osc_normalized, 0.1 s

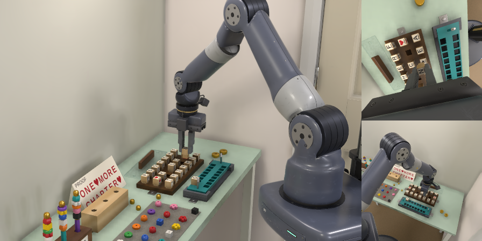R 180 -492 85, 0 0 -100, -67 75 -1, 19. Base. Camera 940 1095 836, -40 -85 -35, -91 42 2

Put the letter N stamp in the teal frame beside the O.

[0.016, 0.148, 0.001, 0.000, 0.000, 0.000, 1.00, 0.000, 0.000, 0.000]
